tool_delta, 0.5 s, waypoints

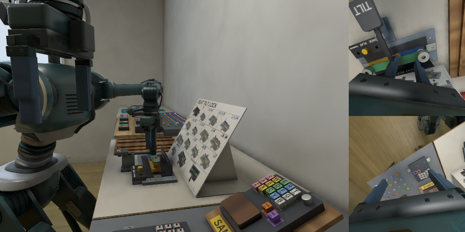R -157 34 305, 0 100 0, 9 0 100, 110. L -93 245 862, 0 100 0, 31 0 95, 40. Base. Camera 332, 0 15 99, 100 -1 0

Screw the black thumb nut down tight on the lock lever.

R499500500 L462504500499499499499 B500500500
